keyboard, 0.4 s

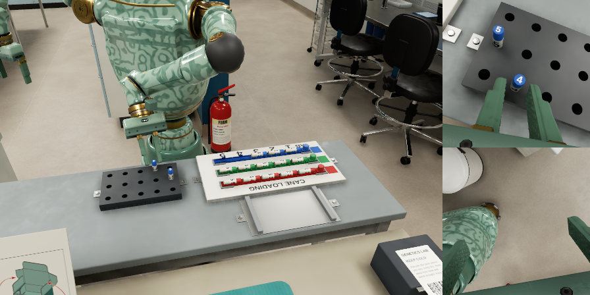R -734 492 1138, 0 100 0, -92 0 40, 110. L -187 563 743, 24 76 -61, -93 1 -36, 24. Base. Camera 1457, 0 57 82, 100 0 0

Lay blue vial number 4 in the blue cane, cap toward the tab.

L> x24
